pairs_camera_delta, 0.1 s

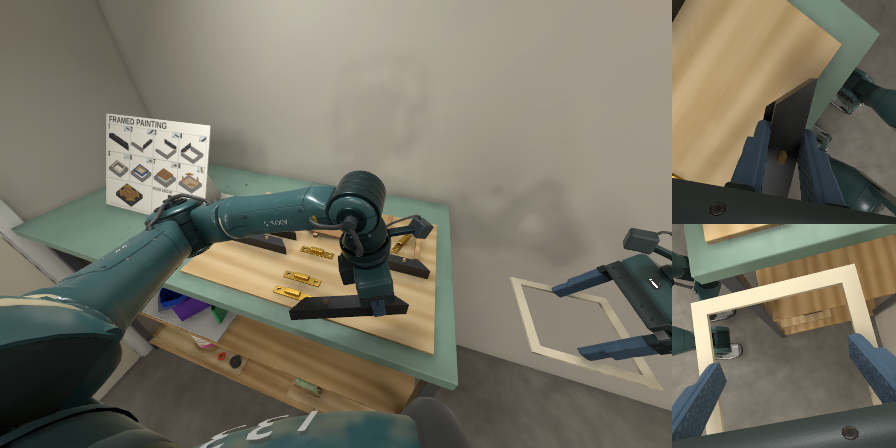R 394 155 389, -47 58 67, 33 -58 74, 105. L 71 134 411, 22 77 61, 5 61 -79, 24. Base. Camera 462, 0 -78 -62

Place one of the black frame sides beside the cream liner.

R: position x=+0 y=+0 z=+0 rotation rx=+0.0 ry=+0.0 rz=+0.0 grip=+3 | L: position x=+35 y=+12 z=-9 rotation rx=+0.0 ry=+11.4 rz=+9.0 grip=-9 | base forward=+0 left=+0 turn_left=+0.0
